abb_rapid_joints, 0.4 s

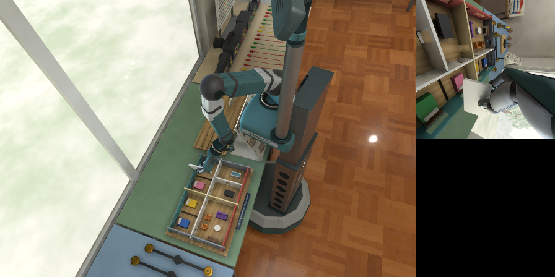R joints -65 56 135 -61 -61, 265 380 937, 65 15 -74, -32 94 -9, 0, tips 14 40 124, 21 55 126, 4 55 126. Torso joints 828. Base. Camera -292 840 2203, 41 -41 -82, -82 -56 -12
MoveAbsJ [-64.6,56.4,134.6,-60.5,-60.5], vmax, fine, tool0;
g_MoveTo 0.3;
Set_thumb [13.6,39.5,123.6];
Set_index [20.8,54.5,126.1];
Set_middle [3.8,55.2,125.6];
Set_torso [827.7];
Set_base [0.0,0.0,0.0];

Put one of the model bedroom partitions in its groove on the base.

MoveAbsJ [-63.4,60.4,131.1,-62.3,-60.2], vmax, fine, tool0;
g_MoveTo 0.0;
Set_thumb [17.8,60.7,114.8];
Set_index [19.9,41.4,120.9];
Set_middle [4.4,47.0,121.6];
Set_base [0.3,0.0,0.0];
